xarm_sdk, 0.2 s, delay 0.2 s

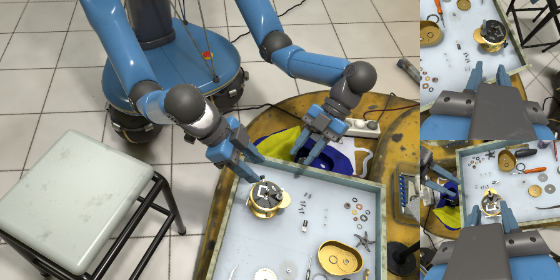R 738 -87 355, 49 48 -72, 71 -71 1, 42. L 734 63 291, 19 -68 -71, -96 -26 0, 32. Camera 1023 -354 989, -51 28 -81, 48 88 0
right.set_servo_cartesian([737.7, -86.7, 355.5, 179.4, -43.6, 45.5])
right.set_gripper_position(381)
left.set_servo_cartesian([734.1, 63.0, 291.5, -179.9, -45.1, -74.7])
left.set_gripper_position(286)

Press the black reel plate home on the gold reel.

finish()
